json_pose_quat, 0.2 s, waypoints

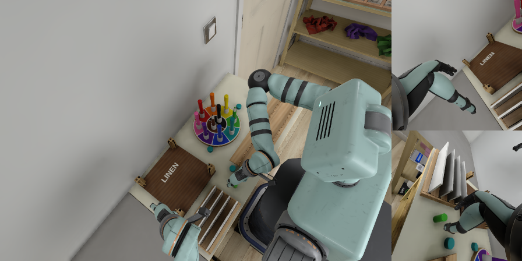R 309 82 815, 12 -7 -99, 51 86 0, 26, tips 13 12 105, 13 66 106, 5 37 62. L 397 329 1005, 0 0 -100, -100 0 0, 81, tips 13 10 103, 18 -89 104, 3 -90 105. Base. Camera 223 294 1684, 37 -32 -87, -80 -59 -12
{"right": {"position": [0.309, 0.082, 0.815], "rotation": [0.067, 0.264, 0.962, -0.019], "gripper": 0.026, "thumb": [0.013, 0.012, 0.105], "index": [0.013, 0.066, 0.106], "middle": [0.005, 0.037, 0.062]}, "left": {"position": [0.397, 0.329, 1.005], "rotation": [0.000, 0.707, -0.707, -0.002], "gripper": 0.081, "thumb": [0.013, 0.010, 0.103], "index": [0.018, -0.089, 0.104], "middle": [0.003, -0.090, 0.105]}, "base": [0.000, 0.000, 0.000]}

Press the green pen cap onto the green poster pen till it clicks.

{"right": {"position": [0.308, 0.084, 0.807], "rotation": [0.065, 0.264, 0.962, -0.019], "gripper": 0.027, "index": [0.013, 0.065, 0.105], "middle": [0.005, 0.037, 0.061]}, "left": {"position": [0.397, 0.329, 1.006], "rotation": [0.000, 0.707, -0.707, 0.000]}}
